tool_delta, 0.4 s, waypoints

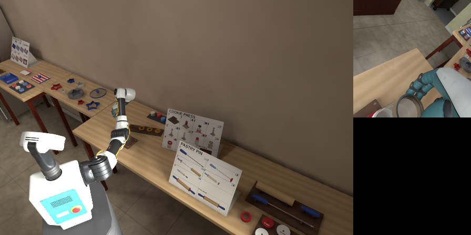R -475 1121 1381, 0 100 0, -97 0 24, 44, tips 15 17 124, 24 76 126, 6 76 125, -10 42 56, -22 42 51. Base. Camera 1380, -4 64 77, 100 6 0

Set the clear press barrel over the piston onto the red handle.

R501500509500501500485t504542486i497478495m499479493r500500500l501499501 B500500500
